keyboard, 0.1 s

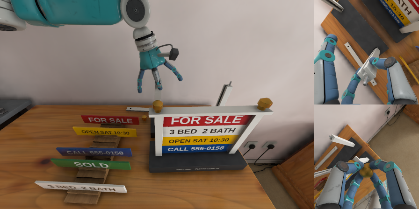R 325 93 178, 9 89 44, -1 45 -90, 21, tips 0 -17 122, 17 0 123, 0 18 123, -17 0 123. L 8 189 368, 28 96 5, 8 3 -100, 17, tips 0 16 123, 76 0 122, 0 -15 122, -75 0 122. Base. Head 26 37. Camera 429, 0 60 80, 100 0 0

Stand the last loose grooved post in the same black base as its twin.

R> x15 L> r2 x15
